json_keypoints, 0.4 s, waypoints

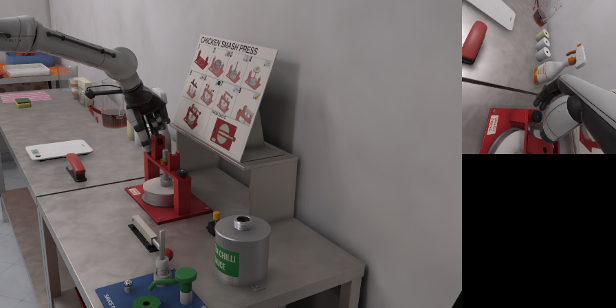R 692 270 139, 19 -28 -94, 53 84 -14, 42, tips 22 34 177, 34 98 178, 9 98 178, -14 57 94, -30 55 85. Base. Camera 186 -1100 615, 47 82 -33, 87 -49 2
{"arm": {"points": [669.5, 303.6, 251.5, 675.8, 243.9, 143.0, 708.7, 296.2, 134.1], "thumb": [21.5, 34.5, 177.0], "index": [33.9, 98.0, 178.3], "middle": [9.4, 98.5, 178.4], "ring": [-13.9, 57.3, 94.0], "little": [-30.0, 55.3, 84.8]}, "base": [0.0, 0.0, 0.000]}

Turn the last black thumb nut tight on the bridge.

{"arm": {"points": [660.3, 325.5, 248.4, 670.9, 262.0, 142.4, 702.1, 315.2, 132.1], "thumb": [21.7, 34.5, 177.0], "index": [33.9, 97.7, 178.2], "middle": [9.3, 98.4, 178.4], "ring": [-13.9, 57.5, 93.3], "little": [-29.7, 55.2, 84.7]}}
